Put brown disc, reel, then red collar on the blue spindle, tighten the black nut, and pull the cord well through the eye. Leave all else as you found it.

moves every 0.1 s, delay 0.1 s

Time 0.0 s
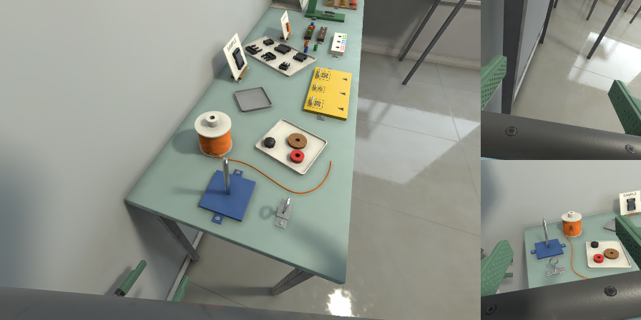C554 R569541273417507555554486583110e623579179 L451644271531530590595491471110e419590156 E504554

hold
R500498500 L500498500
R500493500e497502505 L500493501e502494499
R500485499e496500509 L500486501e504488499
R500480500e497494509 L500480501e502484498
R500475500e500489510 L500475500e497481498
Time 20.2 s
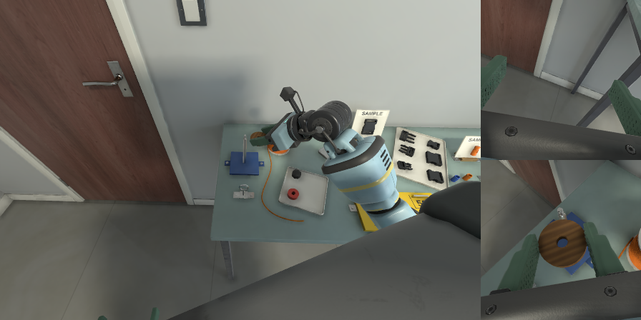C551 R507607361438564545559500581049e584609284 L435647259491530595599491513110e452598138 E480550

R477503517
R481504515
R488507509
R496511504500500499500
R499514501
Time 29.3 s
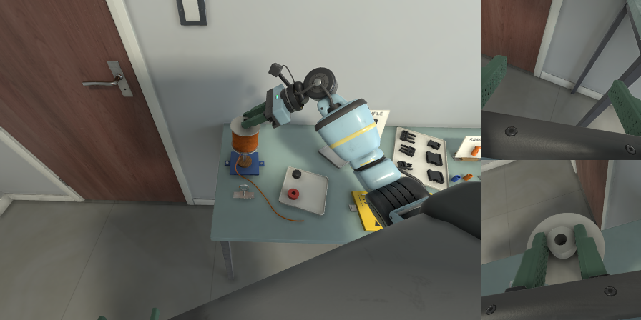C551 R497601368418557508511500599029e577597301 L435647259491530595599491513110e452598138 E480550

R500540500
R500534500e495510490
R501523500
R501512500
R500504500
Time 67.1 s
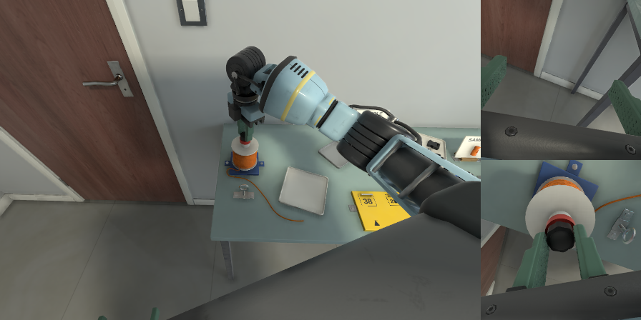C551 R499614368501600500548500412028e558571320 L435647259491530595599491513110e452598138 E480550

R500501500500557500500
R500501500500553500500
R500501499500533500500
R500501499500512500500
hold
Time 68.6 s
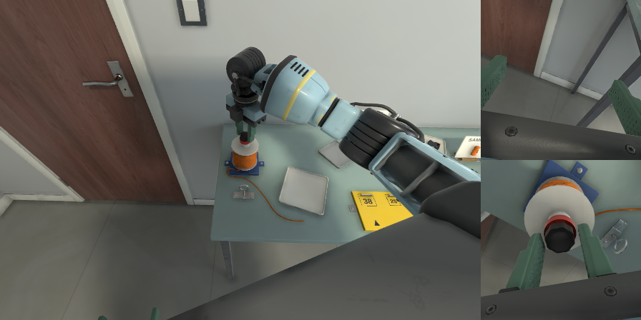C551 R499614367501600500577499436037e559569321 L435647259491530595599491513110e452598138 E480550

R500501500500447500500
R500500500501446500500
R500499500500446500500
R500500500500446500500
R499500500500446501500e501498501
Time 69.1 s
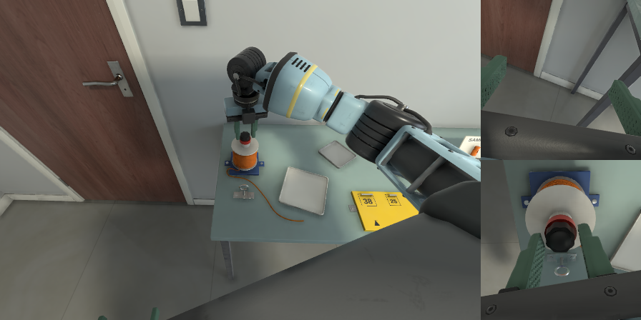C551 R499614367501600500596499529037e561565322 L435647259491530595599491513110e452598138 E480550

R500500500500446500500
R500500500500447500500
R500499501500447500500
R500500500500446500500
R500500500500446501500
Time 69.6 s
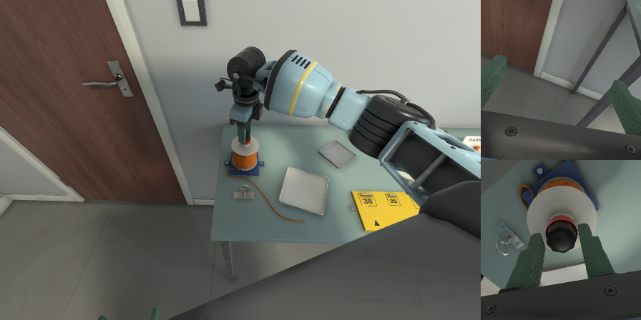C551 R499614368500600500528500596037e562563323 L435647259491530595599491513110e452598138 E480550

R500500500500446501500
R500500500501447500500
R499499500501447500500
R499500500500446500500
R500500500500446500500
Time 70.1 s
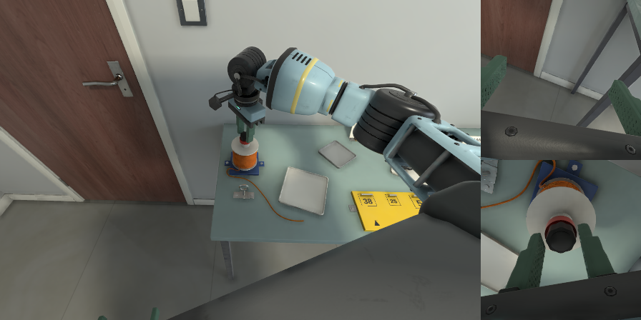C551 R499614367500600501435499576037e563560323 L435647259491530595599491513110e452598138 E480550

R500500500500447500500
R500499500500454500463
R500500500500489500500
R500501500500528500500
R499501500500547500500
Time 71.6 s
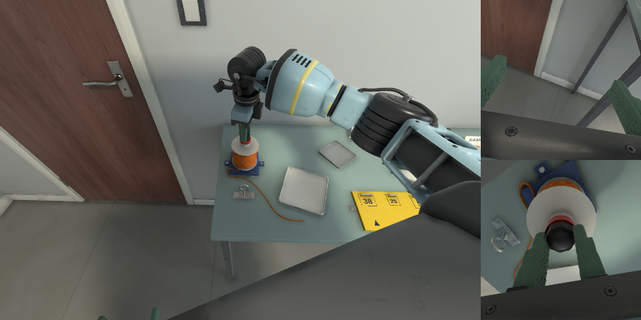C551 R499614368500600501539499592028e562562323 L435647259491530595599491513110e452598138 E480550

R500501500499550500500
R500501500499550500500
R500501500500549500500
R500501500500542501500
R500501500500534501500
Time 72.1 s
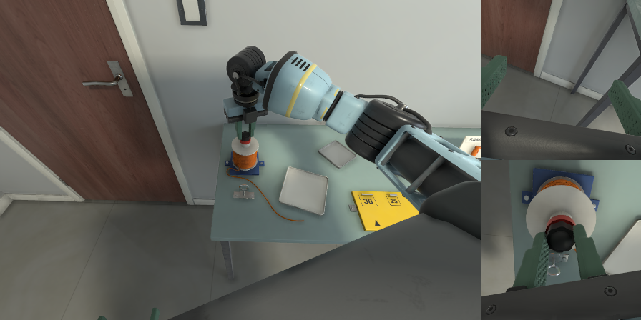C551 R499613367501600501597499525028e561565322 L435646259491530595599491513110e452598138 E480550

R500501500500530500500
R500501500499529500500
R500501500499530500500
R500501500500528500500
R500501500500519500500
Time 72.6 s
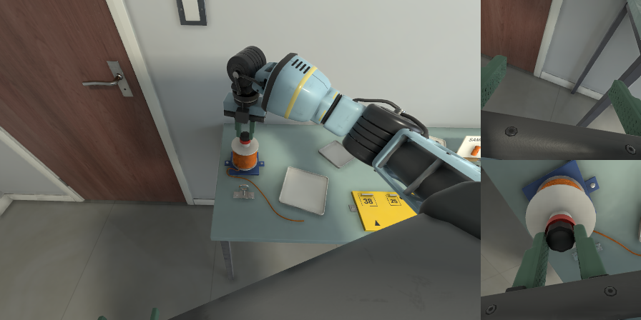C551 R499613367500600500595500470029e560567321 L435647259491530595599491513110e452598138 E480550

hold
hold
R500501500500509500500
R500501500500517500500
R500501500500520500500
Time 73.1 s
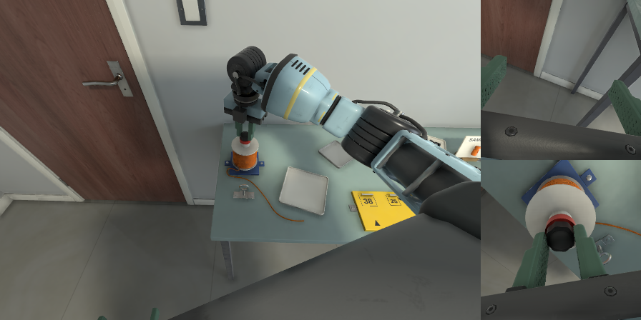C551 R499613367500600500587500451028e560568321 L435647259491530595599491513110e452598138 E480550

R500501500500519500500
R501501501500513500500
hold
hold
R501501500500502499516
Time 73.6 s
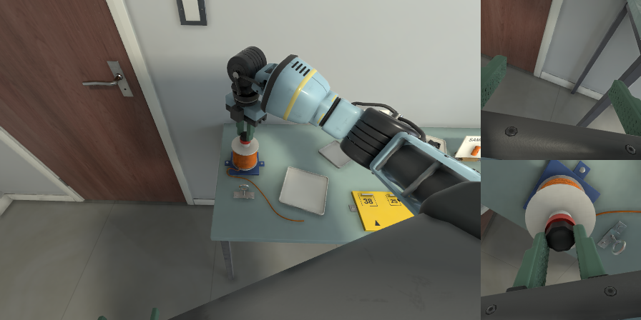C551 R499614367500600500573500432028e560569321 L435647259491530595599491513110e452598138 E480550

hold
hold
R499499500
R499499500500497500500
R499498500500478500500
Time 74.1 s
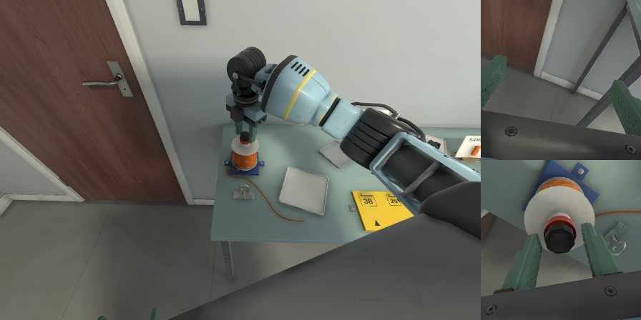C551 R499614367501600500572499431044e559569321 L435646259491530595599491513110e452598138 E480550

R500497500500461501500
R502488498500468501500
R504483494500483500500
R510490483501484500500
R516504472500478500500
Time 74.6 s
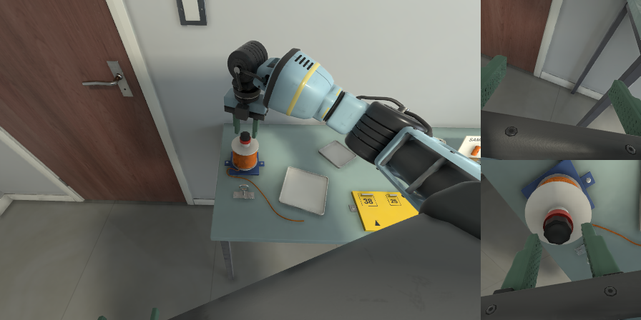C551 R500609366500600500595500468044e562566322 L435646259491530595599491513110e452598138 E480550

R521511466500474500500
R521512465500472500500
R520514465500472499500
R519516466500472499500
R519518466499471500500
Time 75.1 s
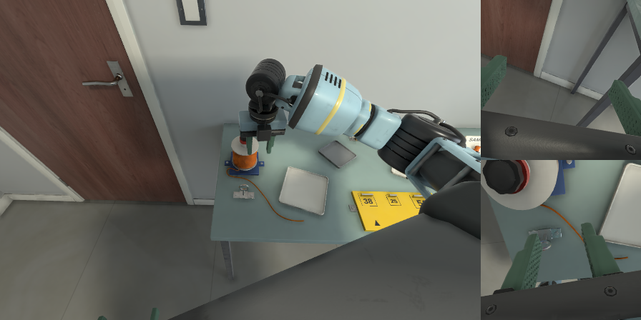C551 R510614349500600501599499515044e579570317 L435646259491530595599491513110e452598138 E480550

R520519467499472500500
R519521468500472500500
R518522469500472500500
R518523469500472500500
R517523470500473500500
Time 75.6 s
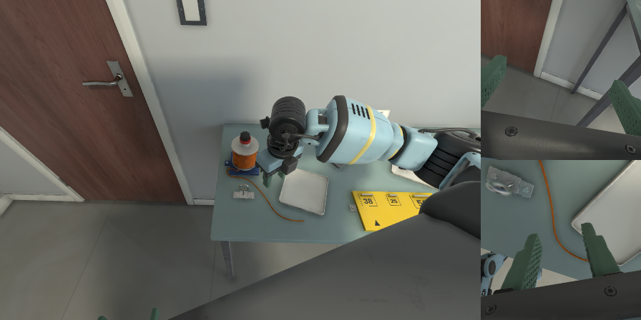C551 R520624331500600501578499563044e595573310 L435647259491530595599491513110e452598138 E480550

R515520473499476499500
R512516479499480499500
R508511486500486500500
R506508490500491500500
R503504495500495500500
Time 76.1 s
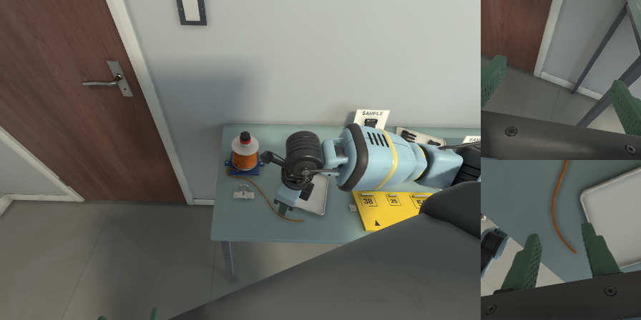C551 R527634318500600501546499589044e604574304 L435647259491530595599491513110e452598138 E480550

R502502498
R501501499
hold
hold
hold
R499505499500499500480
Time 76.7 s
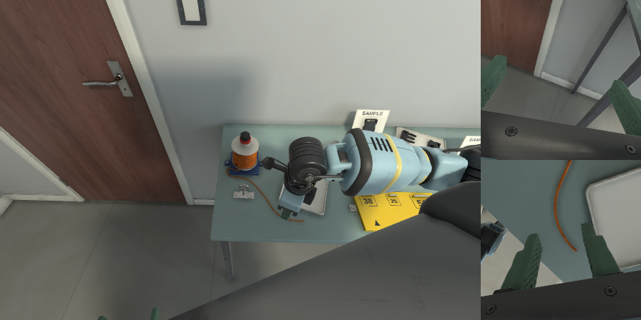C551 R528635317500600501542499591044e605574304 L435647259491530595599491513110e452598138 E480550

R499512498
R500519497499498500500
R500522498499498500497
R499520498500498500500
R499515499
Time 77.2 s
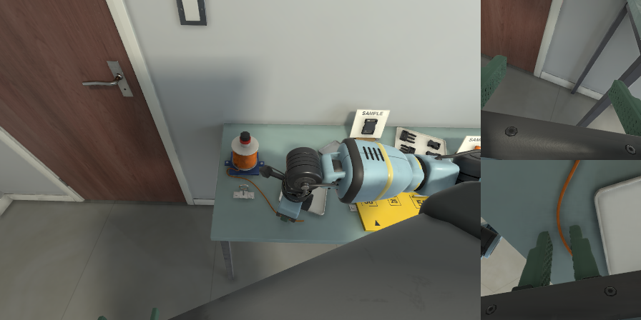C551 R528643316500600500540500592021e604577303 L435647259491530595599491513110e452598138 E480550

R500509500
R501505500
hold
R500501500
hold
hold
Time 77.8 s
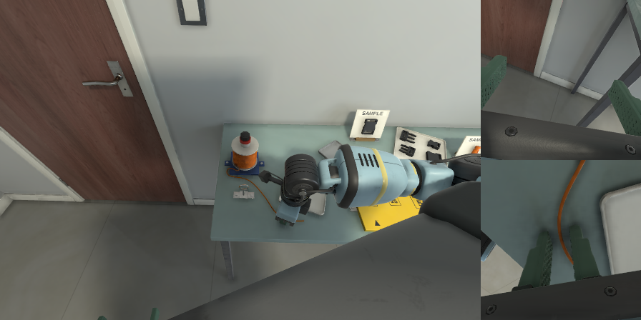C551 R528647316500600500539500592021e603579302 L435647259491530595599491513110e452598138 E480550

hold
R500501500
R500502500
R500503500
R500500500
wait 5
R500500500500500500480
hold
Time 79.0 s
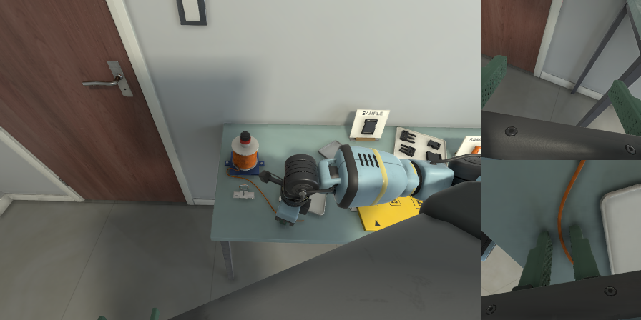C551 R528647316500600500539500592020e603579302 L435646259491530595599491513110e452598138 E480550

hold
hold
R500496500499501500500 L502499503499500499460
R499489500498503502500 L505498508498501498460
R498483502498506504500 L509496516497503496460
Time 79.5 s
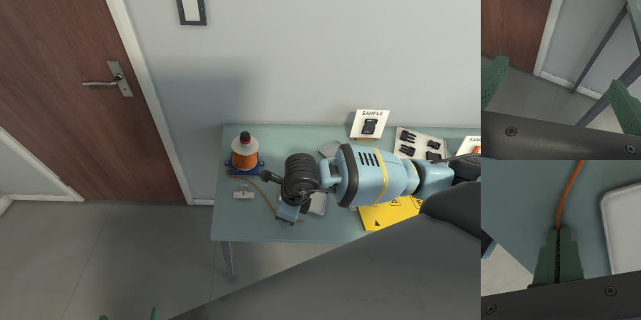C551 R528646316499600499540501592002e603579302 L435646260491531595599490513099e449598138 E480550

R497482504497509506500 L514494523495504494460e420511523
R496483507495512507500 L517494526493505493460e428513535
R495486515493515509500 L522493531491506492465e439516547
R492490522492519512500 L526491536490506490500e449518558
R490492528491522515500 L528490540489507489500e461518565
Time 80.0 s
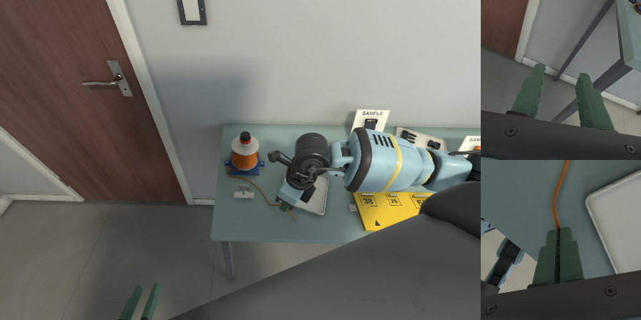C551 R526637320485599492558515580002e607575302 L444643273503542591598479506028e414604152 E480550

R490493530491523515500 L529490541488508489500e473516566
R490493530491523515500 L530489541489508489500e483514566
R490492530491523515500 L530487541489508488500e490511566
R489493530491523514500 L529488541489508488500e496507565
R488493530492523514500 L529487541489508488500e500503564
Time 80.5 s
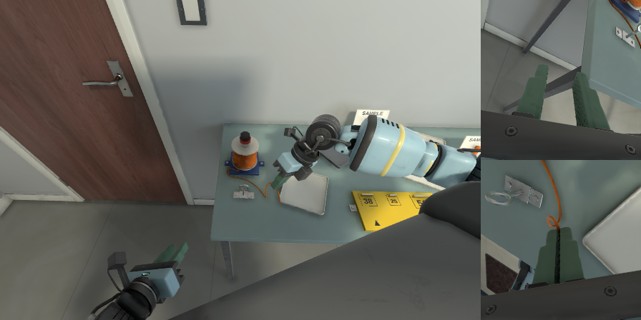C551 R520633336455589488577545545002e609575300 L460637295525557579592460499028e401613186 E480550

R485494527492521513500 L529487541489508488500e504500563
R482496523493518512500 L529486540489508488500e507496561
R476497519494515510500 L529486539489507489500e510492558
R471498515495513508500 L529486539489507489500e513489555
R469500511496511506500 L526488535490507489500e514489547
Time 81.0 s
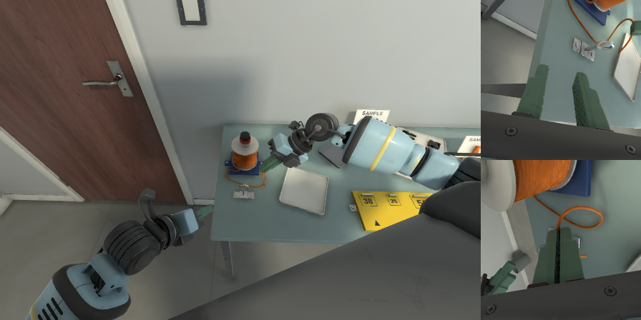C551 R510631349435576496575565510002e605580300 L475631317547564561582442497028e404612219 E480550

R472501508497509505500 L521490529492506491500
R478501505498506504500 L514492521494504494500
R486500503 L510494513496502496500
R493500502500502501500 L505497507498501497500
L503499503
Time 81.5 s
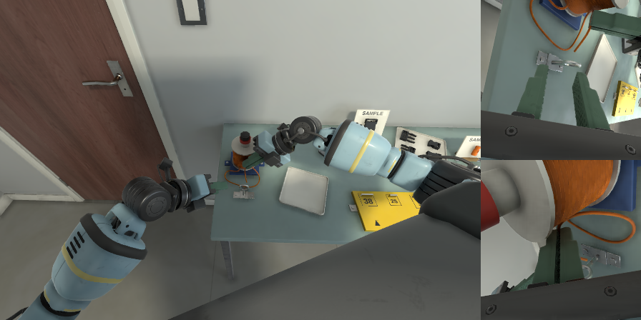C551 R498631352429571500571571499002e597584303 L484627329559564549573432499028e410607238 E480550

L501500502
hold
hold
hold
R500500498496500500500
R500501497492501500500
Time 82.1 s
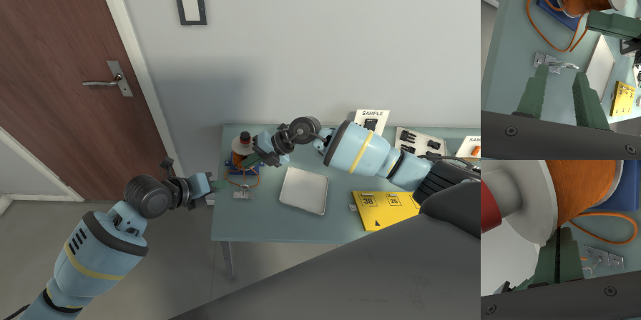C551 R498631352429571501571571498002e596585303 L484627330560563549573432499028e411607239 E480550

R500502495487503501500
R500503492483504501500
R500503489487503501500
R499503488493501501500
R500504487
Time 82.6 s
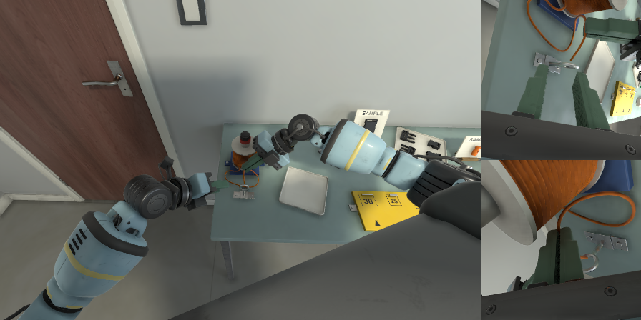C551 R498632349428569489569569479002e594585303 L484627330560563549573432499028e411607239 E480550

R500504487
R500505487
R500505488
R500503492
R500502494
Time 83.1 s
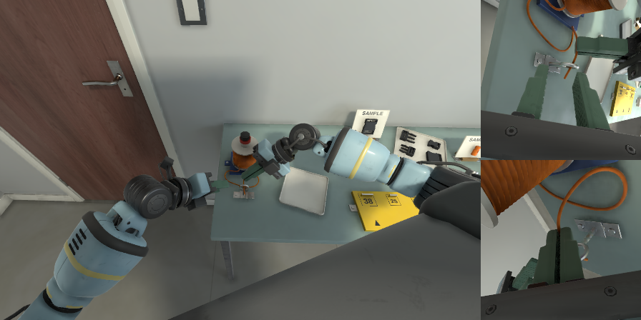C551 R498634342428568488569569478002e597587301 L484627330560563549573432499028e411607239 E480550

hold
hold
hold
L504503500
L510506500
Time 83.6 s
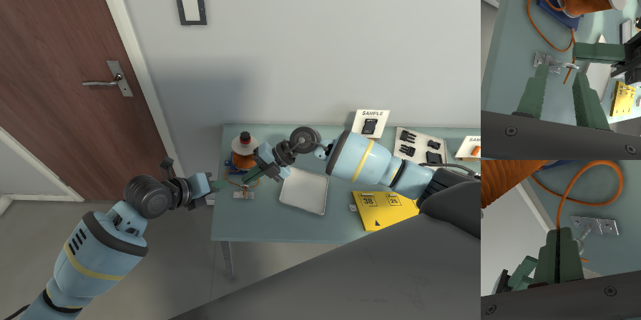C551 R498635341428568487569569478002e598587300 L484627330560563549573432499028e411607239 E480550

L518512500
L524516501
L527518501
L526518500500501500497
L521516500500500500497
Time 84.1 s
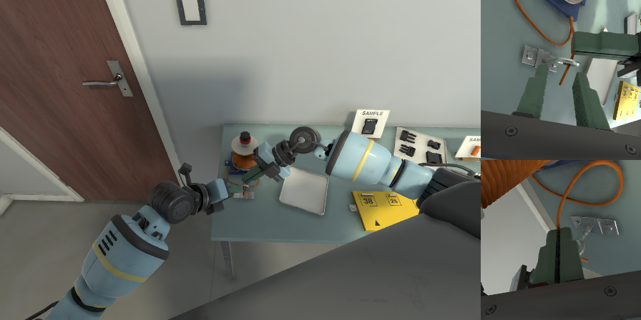C551 R498635341428568487569569478002e598587300 L496634330560563549573432499027e418609240 E480550

L515514500500500500500
L510510500
L505506500
hold
L501501500
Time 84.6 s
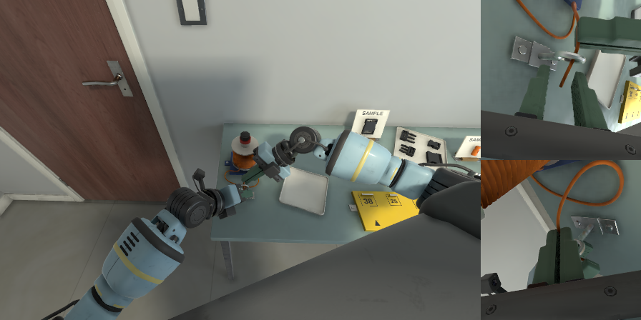C551 R498635341428568487569569478002e598587300 L502640330560563549573432498025e424610241 E480550

L501500500500500500475
hold
hold
hold
hold
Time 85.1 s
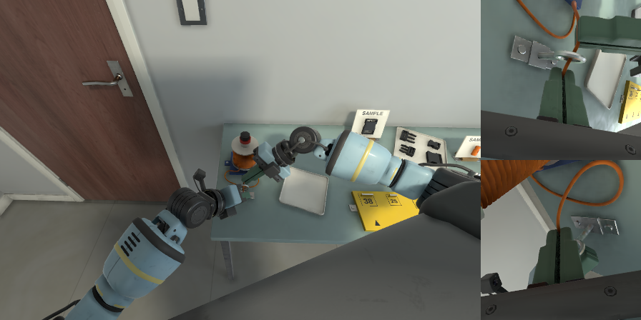C551 R498635341428568487569569478002e598587300 L502640330560563549573432498001e424610241 E480550

hold
hold
hold
R500500500500500500522
hold
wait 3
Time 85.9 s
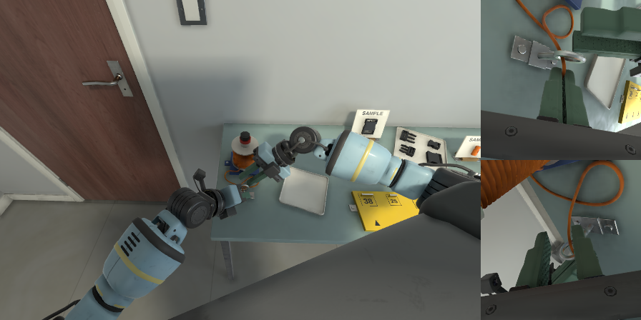C551 R498635341428568487569569478024e598587300 L502640330560563549573432498001e424610241 E480550

hold
R502498500
R506495501
R512489502 L500500498
R520481503 L500500494500500501500
R526475504 L499500488501501502500
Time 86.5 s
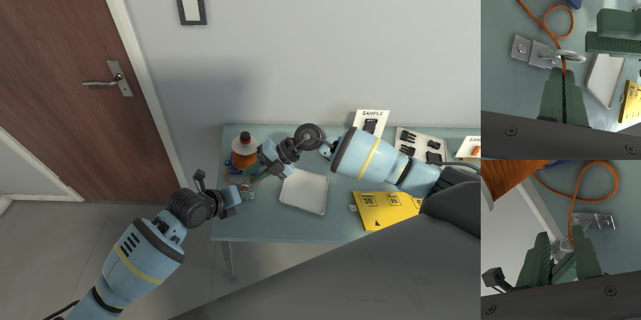C551 R502631341428568487569569478024e600585300 L502640329560563549573432498001e424610241 E480550

R529472505 L499499480503503503500e495506486
R531473505 L499499475503503504500
R531475504 L499499473503503504500
R533477503 L497500473503503504500
R535479503 L493499474504504504500
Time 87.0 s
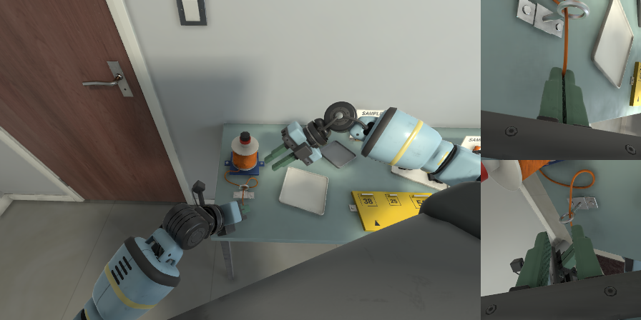C551 R518618344428568488569569478024e611576297 L501639318559565549577437492001e420613233 E480550

R535483503 L488500476504504505500
R531487502 L482500479504504505500
R524491501 L477500482505505505500
R516493501 L472501484505505506500e473494484
R509496500 L469501485505505506500e472493483
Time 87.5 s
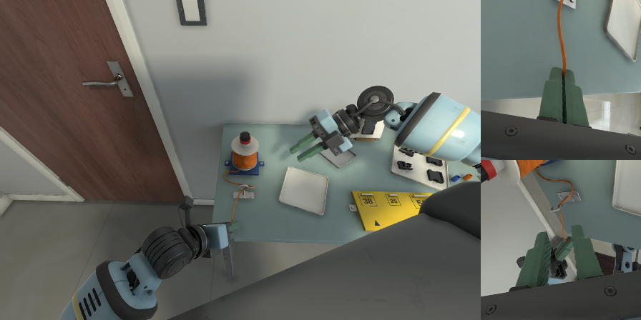C551 R534610345428568488569569477024e621567292 L492639306556566550581445480001e410613224 E480550

L468501486505505506500e471490484
L468501487505505506500e471488485
L471501488505505506500e474487485
L478504491503503504500
L489506495502502502500
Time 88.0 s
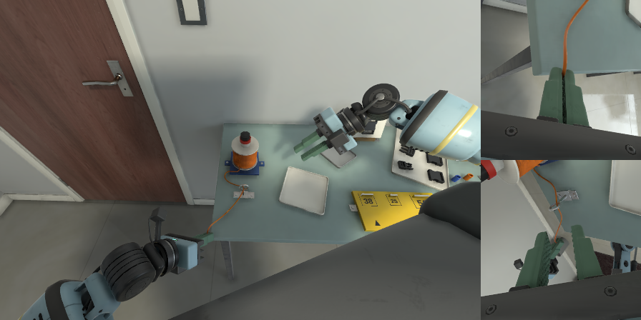C551 R535609345428568487569569477024e622566291 L476640299554567551584457469001e395608215 E480550

L497507498
hold
hold
hold
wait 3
L500500500500500500529
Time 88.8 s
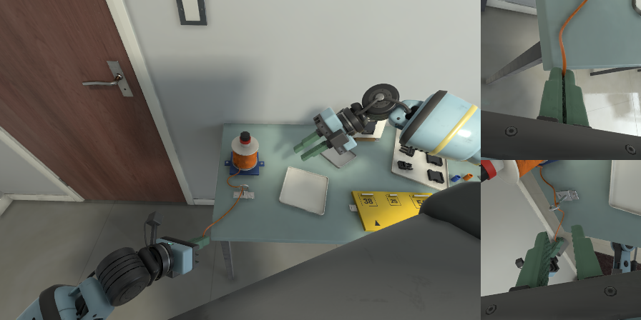C551 R535609345428568487569569477024e622566291 L474642298554567551584458467001e392607213 E480550

hold
hold
hold
L499499500
L498494499
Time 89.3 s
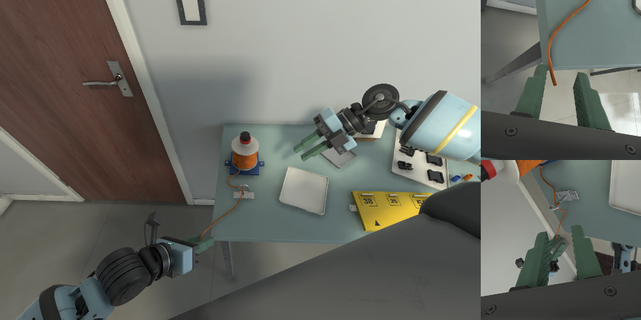C551 R535609345428568487569569477024e622566291 L474642298554567551584458467030e392607213 E480550

L497487498
L494478497
L489471496500500500510
L480469497
L471471500
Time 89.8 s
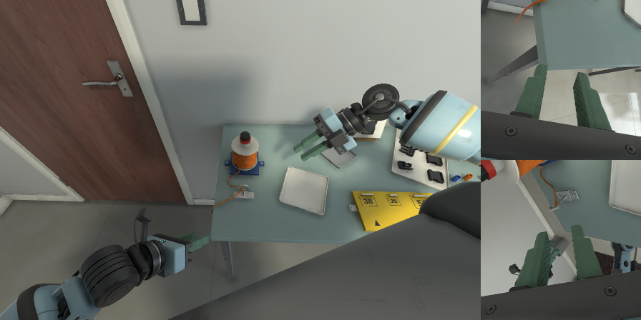C551 R535609345428568487569569477024e622566291 L471633297553567551585458467030e388603214 E480550

L464473502
L459473503e474472491
L457473503
L458475503
L463478503
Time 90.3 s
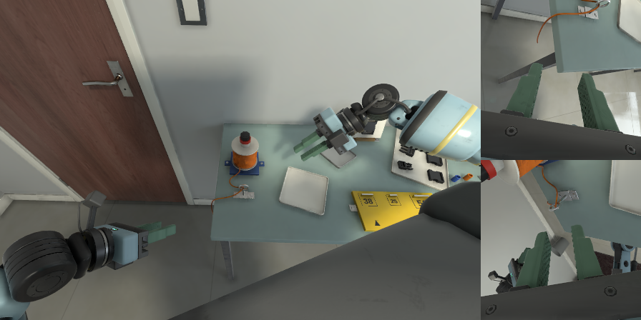C551 R535609345428568487569569477024e622566291 L452618297553567551585458468040e374589210 E480550

L471482503
L480487502
L488492501
L493497501
L496499501
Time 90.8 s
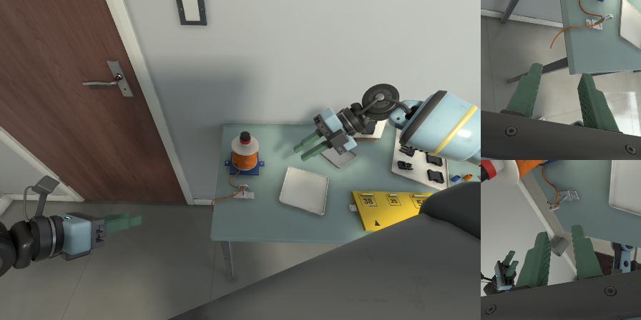C551 R535609345428568487569569477024e622566291 L438610299554567551584457467040e368579205 E480550

hold
hold
hold
hold
hold
